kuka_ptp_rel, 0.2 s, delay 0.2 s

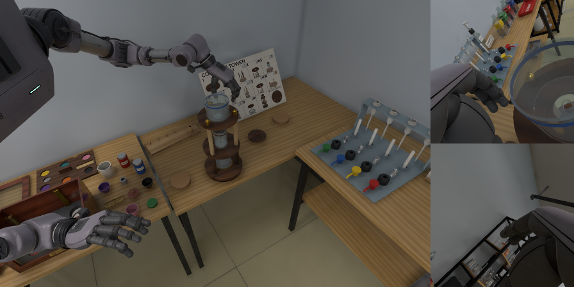R joints -35 12 138 146 8 -149, 399 -184 404, 87 -8 -49, 50 20 84, 96, tips 15 -12 123, 26 105 124, 5 106 125, -16 106 122, -40 102 103. L joints -4 54 111 48 -61 11, 478 463 351, 1 0 -100, -99 14 -1, 59, tips 15 -10 125, 24 -82 126, 5 -84 125, -11 -40 66, -27 -38 59. Torso joints 613. Base. Camera 674 -390 925, -21 69 -69, 97 20 -10

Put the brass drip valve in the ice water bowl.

L: PTP_REL {A1 -3.63, A2 -1.35, A3 -2.60, A4 -2.83, A5 4.66, A6 1.91}
L: GRIP(38.7)
L: SET_thumb({thumb_x 0.0, thumb_y 1.5, thumb_z 0.0})
L: SET_index({index_x 0.4, index_y -0.1, index_z 0.0})
L: SET_middle({middle_x 0.0, middle_y 1.0, middle_z 0.0})
